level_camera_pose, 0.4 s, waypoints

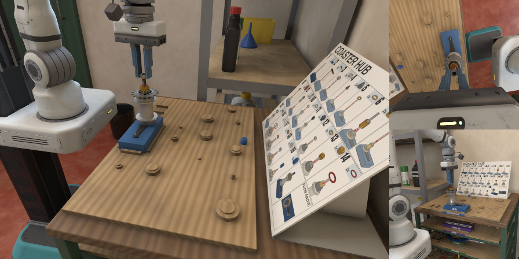R -122 197 588, 0 100 0, -96 0 29, 16. Camera 1241, 2 52 85, 100 -4 0
R469549397500600500404500529016

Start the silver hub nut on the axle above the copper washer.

R469553397500600499404500529010
